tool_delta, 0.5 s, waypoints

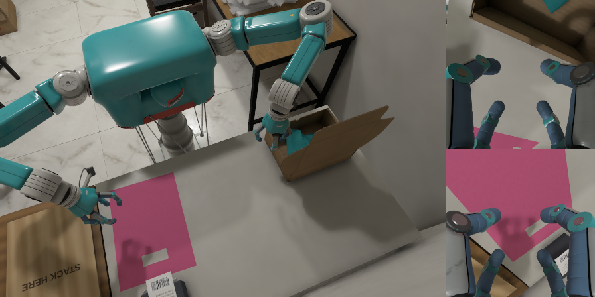R -373 795 225, 42 90 -6, 54 -31 -78, 59, tips 0 -36 123, 36 0 123, 0 36 123, -37 0 124. L 139 794 473, -5 99 -9, 100 5 1, 59, tips 0 36 123, 37 0 123, 0 -36 123, -36 0 123. Base. Camera 944, -3 88 48, 100 3 0

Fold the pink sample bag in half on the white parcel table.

R495510510505506484501t500500500i500500500m500500500r500500500 L414325524517508444501t500500500i500500500m500499500r499500500 B500500500
